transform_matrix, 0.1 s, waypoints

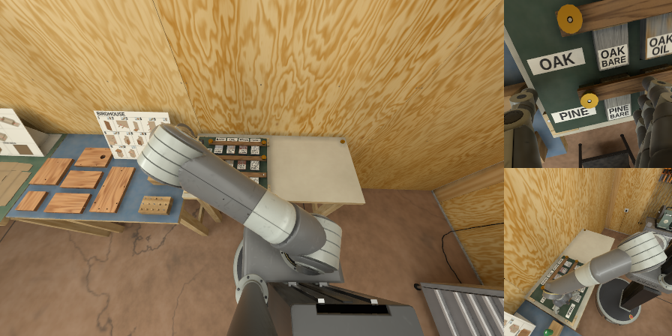R 454 429 69, -3 -8 -100, -27 -96 9, 152, tips 0 -91 176, 30 89 178, 0 91 178, -30 90 178. Base. Camera 7 158 879, 50 1 -87, 1 -100 0
matrix: 0.961 -0.275 -0.028 0.454 -0.276 -0.958 -0.082 0.429 -0.004 0.087 -0.996 0.069; gripper: 0.152; thumb: 0.000 -0.091 0.176; index: 0.030 0.089 0.178; middle: 0.000 0.091 0.178; ring: -0.030 0.090 0.178
base: 0.000 0.000 0.000

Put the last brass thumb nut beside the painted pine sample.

matrix: 0.962 -0.271 -0.024 0.454 -0.272 -0.959 -0.082 0.429 -0.001 0.085 -0.996 0.070; thumb: 0.000 -0.093 0.176; index: 0.030 0.090 0.178
